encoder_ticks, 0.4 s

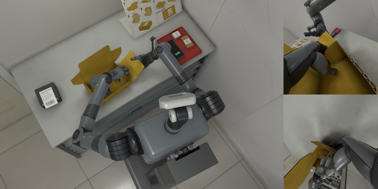R joints 15 14 -7 91 67 -84 110, 563 -65 101, 9 100 2, 0 2 -100, 96, tips 17 -13 122, 28 99 125, 6 107 125, -18 108 121. L joints 27 36 -45 93 86 -42 -57, 535 15 32, 13 -32 -94, -16 93 -34, 51, tips 17 -15 124, 27 -82 125, 6 -83 126, -15 -75 121. Torso joints 724. Base. Camera -85 245 1572, 28 -18 -94, -44 -90 4
2215,2206,1965,3079,2813,1093,3304,96,17,-13,122,28,99,125,6,107,125,-18,108,121,2352,2460,1536,3103,3027,1566,1401,51,17,-15,124,27,-82,125,6,-83,126,-15,-75,121,724,0,0,2048

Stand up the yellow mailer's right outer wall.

2216,2202,1965,3075,2818,1094,3303,96,17,-13,122,29,104,125,6,108,125,-18,106,121,2402,2550,1541,3256,2916,1488,1639,63,17,-12,123,27,-89,124,6,-83,124,-16,-76,121,724,0,0,2048
